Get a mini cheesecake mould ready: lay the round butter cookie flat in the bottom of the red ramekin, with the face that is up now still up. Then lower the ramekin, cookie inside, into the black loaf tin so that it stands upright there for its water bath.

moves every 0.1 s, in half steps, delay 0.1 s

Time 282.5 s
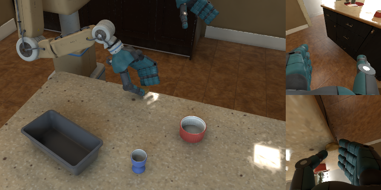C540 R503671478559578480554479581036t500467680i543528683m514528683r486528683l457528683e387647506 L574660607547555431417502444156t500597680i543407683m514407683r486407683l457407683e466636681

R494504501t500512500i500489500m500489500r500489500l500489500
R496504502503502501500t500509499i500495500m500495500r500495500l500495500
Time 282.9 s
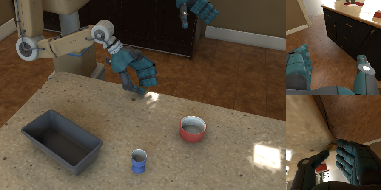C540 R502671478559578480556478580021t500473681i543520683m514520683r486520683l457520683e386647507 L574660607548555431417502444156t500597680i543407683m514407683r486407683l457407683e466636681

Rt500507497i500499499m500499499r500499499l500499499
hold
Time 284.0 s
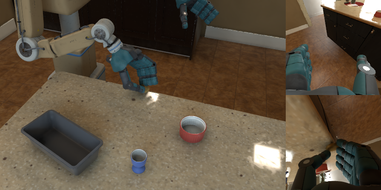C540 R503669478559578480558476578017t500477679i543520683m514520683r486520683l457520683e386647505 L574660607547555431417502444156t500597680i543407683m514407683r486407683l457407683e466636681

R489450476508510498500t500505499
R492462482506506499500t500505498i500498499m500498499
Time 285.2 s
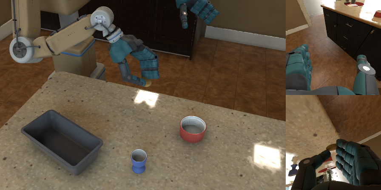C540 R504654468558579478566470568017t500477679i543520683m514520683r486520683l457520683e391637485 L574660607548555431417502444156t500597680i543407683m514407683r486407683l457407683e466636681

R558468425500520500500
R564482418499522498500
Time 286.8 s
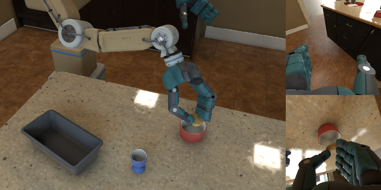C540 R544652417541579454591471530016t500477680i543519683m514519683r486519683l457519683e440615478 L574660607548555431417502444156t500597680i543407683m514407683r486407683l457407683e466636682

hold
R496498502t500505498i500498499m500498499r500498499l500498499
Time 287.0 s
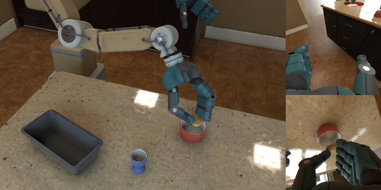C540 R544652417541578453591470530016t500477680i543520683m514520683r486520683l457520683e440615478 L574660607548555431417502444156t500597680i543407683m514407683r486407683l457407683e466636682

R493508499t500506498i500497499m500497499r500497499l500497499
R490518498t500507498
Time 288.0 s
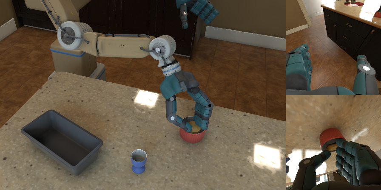C540 R543660416541578453591470530017t500477680i543520683m514520683r486520683l457520683e438618479 L574660607547555431417502444156t500597680i543407683m514407683r486407683l457407683e466636682

R495482498t500490501i500506501m500506501r500506501l500506501
R496480500t500490500i500504500m500504500r500504500l500504500
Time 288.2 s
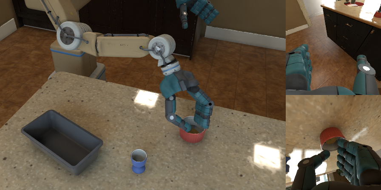C540 R542659416541578453591470530025t500474680i543525684m514525684r486525684l457525684e438617479 L574660607547555431417502444156t500597680i543407683m514407683r486407683l457407683e466636682

R498484501t500493500
Rt500497500
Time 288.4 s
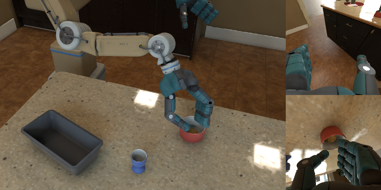C540 R542658415541578453591470530032t500470680i543527684m514527684r486527684l457527684e438617478 L574660607547555431417502444156t500597680i543407683m514407683r486407683l457407683e466636682

Rt500501500
Rt500501500
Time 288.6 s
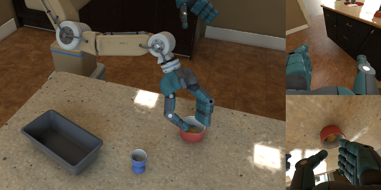C540 R542657415541578453591470530036t500467680i543529684m514529684r486529684l457529684e438617478 L574660607547555431417502444156t500597680i543407683m514407683r486407683l457407683e466636682

Rt500498500i500503500m500503500r500503500l500503500
R497494503t500492500i500509500m500509500r500509500l500509500
R497492503t500486500i500514500m500514500r500514500l500514500
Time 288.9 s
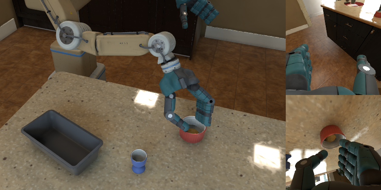C540 R542657415541578453591470530038t500466680i543530684m514530684r486530684l457530684e438617478 L574660607547555431417502444156t500597680i543407683m514407683r486407683l457407683e466636682

R496490502t500482500i500517500m500517500r500517500l500517500
R498490501t500480500i500518500m500518500r500518500l500518500
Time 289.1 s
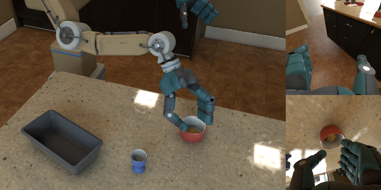C540 R542657415541578453591470530053t500460680i543539684m514539684r486539684l457539684e438617478 L574660606548555431417502444156t500597680i543407683m514407683r486407683l457407683e466636682

R501490502500498500500t500479500i500519500m500519500r500519500l500519500
R502490504498496501500t500481500i500517500m500517500r500517500l500517500
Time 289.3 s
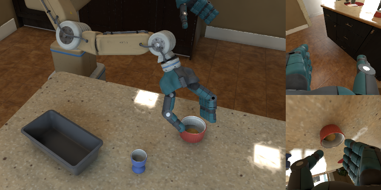C540 R542656415541578453590470530074t500450681i543549684m514549684r486549684l457549684e438617478 L574660607548555431417502444156t500597680i543407683m514407683r486407683l457407683e466636682

R501492502499496503500
R502494504499496503500
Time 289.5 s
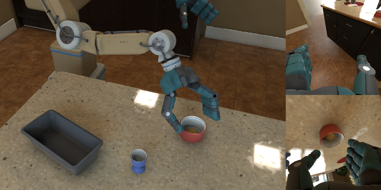C540 R543655416542578454590471532094t500439681i543560684m514560684r486560684l457560684e438616478 L574660607548555431417502444156t500597680i543407683m514407683r486407683l457407683e466636682

R502494504499496503500
R500496504499496503500
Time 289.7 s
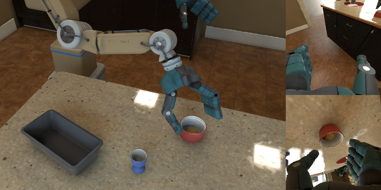C540 R543655416542578454590472533102t500435681i543563684m514563684r486563684l457563684e439616478 L574660607548555431417502444156t500597680i543407683m514407683r486407683l457407683e466636682

R502496504499496503500
R503496505499496503500
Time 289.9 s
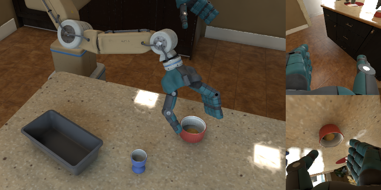C540 R543655416541579454590473535103t500434681i543563684m514563684r486563684l457563684e439615478 L574660607548555431417502444156t500597680i543407683m514407683r486407683l457407683e466636682

R504496505499496503500
R502496504499496503500
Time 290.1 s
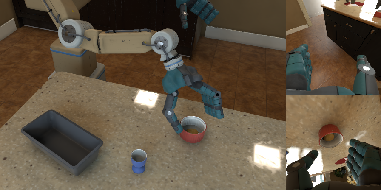C540 R544655416541579455590474536103t500434681i543563684m514563684r486563684l457563684e440615478 L574660607548555431417502444156t500597680i543407683m514407683r486407683l457407683e466636682

R501496502
R499496503498498501500
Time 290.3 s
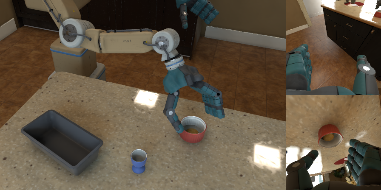C540 R545655416541579455589475538103t500434681i543563684m514563684r486563684l457563684e441614478 L574660607548555431417502444156t500597680i543407683m514407683r486407683l457407683e466636682

R499496503498498501500
R499496503499498503500
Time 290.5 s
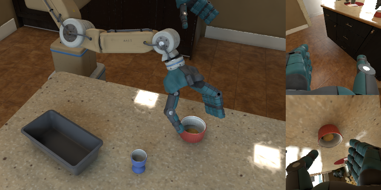C540 R545655416541579455589476538103t500434681i543563684m514563684r486563684l457563684e441614479 L574660606548555431417502444156t500597680i543407683m514407683r486407683l457407683e466636682

R499496503
R499498503498498501500
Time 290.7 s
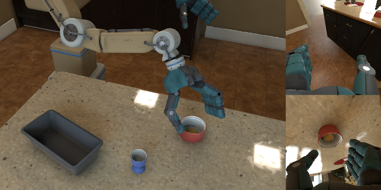C540 R545655417540580455589477539103t500434681i543563684m514563684r486563684l457563684e441614479 L574660607548555431417502444156t500597680i543407683m514407683r486407683l457407683e466636682

R499506503
R496514502
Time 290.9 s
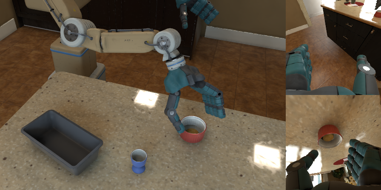C540 R545656417541579455589477540103t500434681i543563684m514563684r486563684l457563684e442614479 L574660607548555431417502444156t500597680i543407683m514407683r486407683l457407683e466636682

R496524502
R496530502
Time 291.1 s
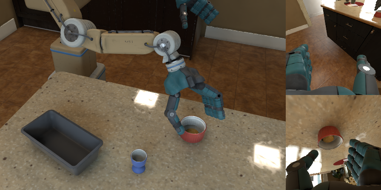C540 R545658417541579455589477540103t500434681i543563684m514563684r486563684l457563684e442615479 L574660607548555431417502444156t500597680i543407683m514407683r486407683l457407683e466636682

R496528502
R496520502
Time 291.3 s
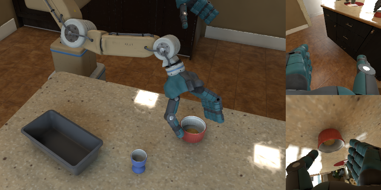C540 R545662417540580455589477540103t500434681i543563684m514563684r486563684l457563684e442615480 L574660607548555431417502444156t500597680i543407683m514407683r486407683l457407683e466636682

R497510503
hold
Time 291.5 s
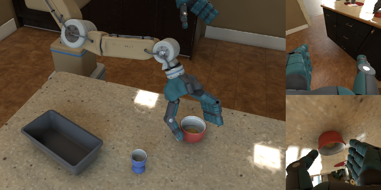C540 R545664417540580455589477540103t500434681i543563684m514563684r486563684l457563684e442616481 L574660607548555431417502444156t500597680i543407683m514407683r486407683l457407683e466636682

hold
hold
R494494501502502499500t500505500i500495500m500495500r500495500l500495500
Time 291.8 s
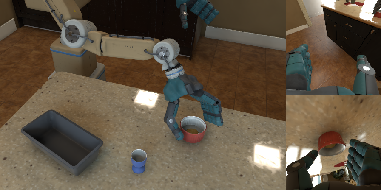C540 R546664417541579455589477540103t500434681i543563684m514563684r486563684l457563684e442616481 L574660607548555431417502444156t500597680i543407683m514407683r486407683l457407683e466636682

R493494503t500510500i500490500m500490500r500490500l500490500
R493494503502504499500t500511500i500489500m500489500r500489500l500489500
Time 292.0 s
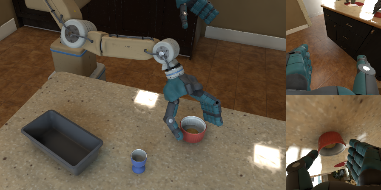C540 R545664417540580455589477539100t500435681i543561684m514561684r486561684l457561684e442616481 L574660607547555431417502444156t500597680i543407683m514407683r486407683l457407683e466636682

R495494504504504498500t500511500i500489500m500489500r500489500l500489500
Rt500511500i500488500m500488500r500488500l500488500
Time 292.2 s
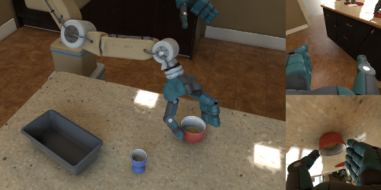C540 R545664417540580455590476537087t500441681i543554684m514554684r486554684l457554684e441616481 L574660607547555431417502444156t500597680i543407683m514407683r486407683l457407683e466636682

R496494502501502497500t500511500i500489500m500489500r500489500l500489500
R496496502501502497500t500502500i500501500m500501500r500501500l500501500
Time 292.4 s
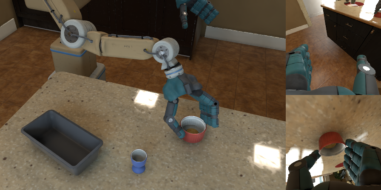C540 R545664417540580456590475537078t500445681i543549684m514549684r486549684l457549684e441616481 L574660607547555431417502444156t500597680i543407683m514407683r486407683l457407683e466636682

R495498503502502499500t500507499i500501499m500502499r500501499l500501499
Rt500512498i500500499m500500499r500499499l500499499
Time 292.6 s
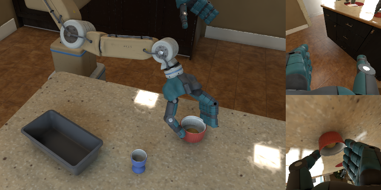C540 R545664417541580456590474536077t500445681i543548684m514548684r486548684l457548684e441616481 L574660607548555431417502444156t500597680i543407683m514407683r486407683l457407683e466636682

Rt500512498i500497499m500497499
Rt500514498i500492499m500492499r500493499l500493499
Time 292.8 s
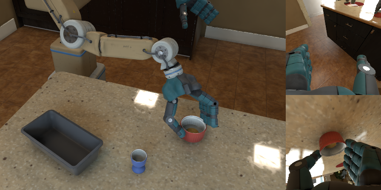C540 R544664417541580456590474535075t500448680i543549683m514549683r486549683l457549683e441616480 L574660607548555431417502444156t500597680i543407683m514407683r486407683l457407683e466636682

R497494503r500492500l500492500
R497484503t500513499i500491500m500491500
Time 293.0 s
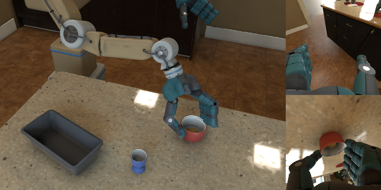C540 R544664417541580456590474535073t500449680i543548683m514548683r486548683l457548683e441616480 L574660607547555431417502444156t500597680i543407683m514407683r486407683l457407683e466636682

R496472502i500492500
R497452499m500493500
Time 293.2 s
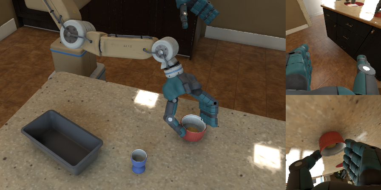C540 R544663417540580456590474535072t500449680i543547684m514547684r486547684l457547684e441616480 L574660606547555431417502444156t500597680i543407683m514407683r486407683l457407683e466636682

R498440501
R498446501
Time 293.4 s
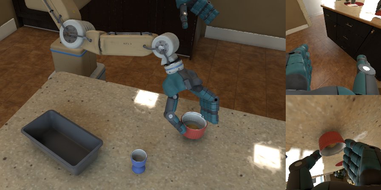C540 R544658417541580456590474536072t500448680i543547684m514547684r486547684l457547684e441616479 L574660606547555431417502444156t500597680i543407683m514407683r486407683l457407683e466636682

R498460501500502500500
R496478502
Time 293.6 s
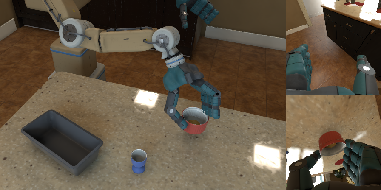C540 R544653417540580456590474535072t500448680i543547684m514547684r486547684l457547684e441614478 L574660607548555431417502444156t500597680i543407683m514407683r486407683l457407683e466636682

hold
hold
